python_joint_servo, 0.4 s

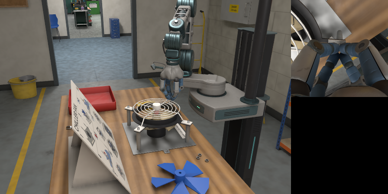R joints 33 -89 -17 140 0 57 -129, 323 91 132, 0 0 -100, -100 -8 0, 5, tips 0 -12 158, 12 0 158, 0 12 158, -12 0 158. Torso joints 597. Base. Camera 723 1159 597, -23 -90 -38, -97 25 -1
arm.servo_j([0.570, -1.547, -0.290, 2.442, 0.006, 0.988, -2.247])
arm.gripper.move(0.005)
arm.move_thumb(0.000, -0.012, 0.158)
arm.move_index(0.012, 0.000, 0.158)
arm.move_middle(0.000, 0.012, 0.158)
arm.move_ring(-0.012, 0.000, 0.158)
torso.move(0.597)
base.move(0.000, 0.000, 0.000)

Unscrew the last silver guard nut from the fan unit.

arm.servo_j([0.707, -1.685, -0.198, 2.359, 0.011, 0.980, -1.309])
arm.move_thumb(0.000, -0.012, 0.157)
arm.move_index(0.011, 0.000, 0.157)
arm.move_middle(0.000, 0.012, 0.157)
arm.move_ring(-0.011, 0.000, 0.157)
